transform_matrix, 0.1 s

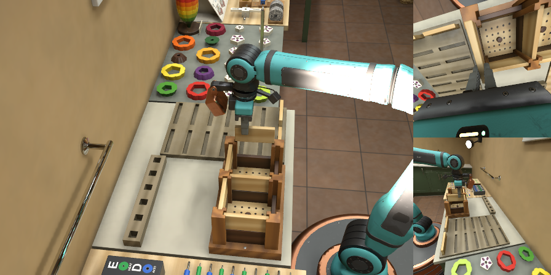R 367 -264 997, 0 0 -100, 41 91 0, 11. Camera 723 760 1928, -17 -73 -66, -96 27 -5
matrix: -0.914 0.407 -0.004 0.367 0.407 0.914 0.004 -0.264 0.005 0.002 -1.000 0.997; gripper: 0.011

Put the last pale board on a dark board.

matrix: -0.913 0.407 -0.004 0.367 0.407 0.913 0.003 -0.264 0.005 0.001 -1.000 0.986; gripper: 0.000
